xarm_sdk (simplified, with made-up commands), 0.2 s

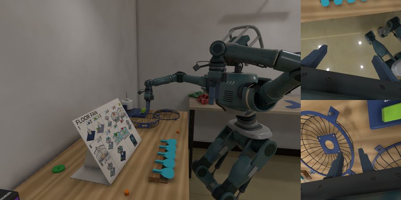R 504 -409 98, 11 24 -96, -42 -87 -27, 36. L 380 291 330, 0 -1 -100, -71 -71 0, 110. Base. Camera 837 956 507, -24 -94 -23, -97 25 0
right.set_servo_cartesian([504.4, -409.1, 98.2, -164.5, 0.1, -25.8])
right.set_gripper_position(280)
left.set_servo_cartesian([379.5, 291.0, 330.3, 179.9, -0.4, -44.9])
left.set_gripper_position(850)
base.move(0.0, 0.0, 0.0)

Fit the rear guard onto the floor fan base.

right.set_servo_cartesian([504.1, -409.9, 92.4, -164.3, 0.0, -25.9])
left.set_servo_cartesian([379.5, 291.1, 330.1, 179.8, -0.3, -44.9])
base.move(0.0, 0.1, 0.0)
